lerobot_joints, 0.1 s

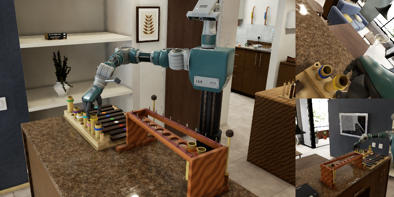R joints 73 88 -78 109 67 -54 37, 502 -419 142, 0 0 -100, 99 -16 0, 27, tips 15 17 124, 15 76 125, 6 43 74, -10 40 66, -21 39 60. Torso joints 880. Base. Camera 1519 431 663, -83 -45 -32, -48 88 1
{"j1.pos": 73.5, "j2.pos": 88.4, "j3.pos": -78.4, "j4.pos": 108.7, "j5.pos": 66.5, "j6.pos": -54.4, "j7.pos": 37.1, "grip.pos": 28, "thumb_x.pos": 14.7, "thumb_y.pos": 17.5, "thumb_z.pos": 124.1, "index_x.pos": 15.2, "index_y.pos": 76.5, "index_z.pos": 125.2, "middle_x.pos": 6.5, "middle_y.pos": 43.1, "middle_z.pos": 73.9, "ring_x.pos": -10.0, "ring_y.pos": 39.8, "ring_z.pos": 66.0, "little_x.pos": -21.0, "little_y.pos": 38.9, "little_z.pos": 59.7, "t1.pos": 879.6, "forward.pos": 0.0, "left.pos": 0.0, "turn_left.pos": 0.0}

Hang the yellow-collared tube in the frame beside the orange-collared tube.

{"j1.pos": 73.3, "j2.pos": 88.4, "j3.pos": -78.5, "j4.pos": 109.0, "j5.pos": 65.8, "j6.pos": -54.1, "j7.pos": 37.6, "grip.pos": 28, "thumb_x.pos": 14.8, "thumb_y.pos": 17.8, "thumb_z.pos": 124.2, "index_x.pos": 15.3, "index_y.pos": 76.5, "index_z.pos": 125.2, "middle_x.pos": 6.5, "middle_y.pos": 43.1, "middle_z.pos": 74.1, "ring_x.pos": -10.1, "ring_y.pos": 40.4, "ring_z.pos": 65.1, "little_x.pos": -20.7, "little_y.pos": 38.9, "little_z.pos": 59.8, "t1.pos": 879.6, "forward.pos": 0.0, "left.pos": 0.0, "turn_left.pos": 0.0}
